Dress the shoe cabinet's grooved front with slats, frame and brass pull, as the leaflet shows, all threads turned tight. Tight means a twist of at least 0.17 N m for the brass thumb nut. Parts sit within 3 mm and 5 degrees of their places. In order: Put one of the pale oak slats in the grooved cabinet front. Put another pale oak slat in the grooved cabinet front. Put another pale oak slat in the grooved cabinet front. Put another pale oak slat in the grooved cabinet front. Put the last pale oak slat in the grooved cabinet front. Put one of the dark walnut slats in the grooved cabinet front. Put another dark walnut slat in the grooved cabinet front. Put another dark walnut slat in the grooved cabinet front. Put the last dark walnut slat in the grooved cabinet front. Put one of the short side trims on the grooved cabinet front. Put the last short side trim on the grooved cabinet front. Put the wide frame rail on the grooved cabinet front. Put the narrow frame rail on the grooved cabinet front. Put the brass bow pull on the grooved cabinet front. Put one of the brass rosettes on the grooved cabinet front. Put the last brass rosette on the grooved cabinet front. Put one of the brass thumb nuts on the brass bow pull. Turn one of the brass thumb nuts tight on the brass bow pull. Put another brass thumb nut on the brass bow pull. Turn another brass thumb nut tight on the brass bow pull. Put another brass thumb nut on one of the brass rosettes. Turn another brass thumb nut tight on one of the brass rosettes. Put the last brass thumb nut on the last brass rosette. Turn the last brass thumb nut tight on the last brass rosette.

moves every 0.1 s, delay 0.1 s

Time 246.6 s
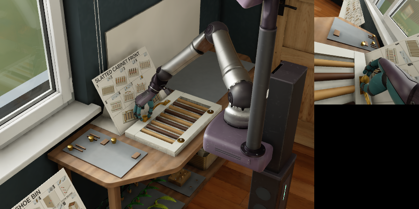C533 R479827727500600501426501433021t515528625i524563626m506565626r490540566l478539560e557716717

R501499501499451500500i500494500m500494500
R500499500499472500500i500494499m500494499
R501499500500489500500t500503499i500498499m500499499
R501499500500500500500t500509498i499497498m500498498r500500499l501500499
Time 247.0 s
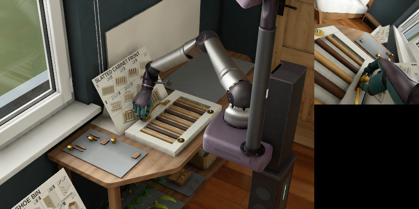C533 R479827727500600500453500412020t515527625i524561626m506562626r490540566l478539560e550723717

R500499501500522500500t501514497i499495499m500496498r500500497l501500497
R500499500500546500500t501515496i498493498m500494497
R500499500500563500500m500493497r500500497
R500499500500570500500t501509498i499494498m500495498r500500497l501500497
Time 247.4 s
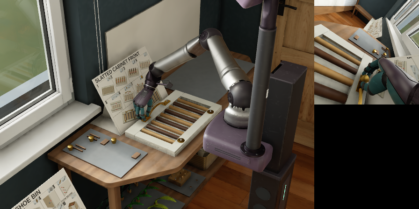C533 R479827727501600500422500437018t515529624i524561626m506562625r490540563l479539557e557717717

R500499500501572500500t501510497
R500499500501573500500t501512497i499494498m500495498r500500497
R500499500501573500500t502513496i498494498m500494498r500500497l500500498
R501499500501572501500t502514496l500500498e474478483
